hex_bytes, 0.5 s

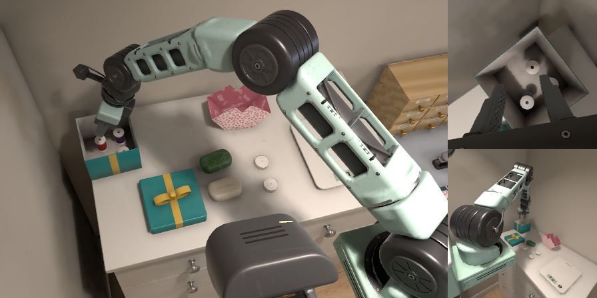R -222 867 612, -38 92 4, 10 0 99, 44. Camera 1016, 6 84 54, 100 -7 0

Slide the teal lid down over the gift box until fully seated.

3634B665C98583B4849A5
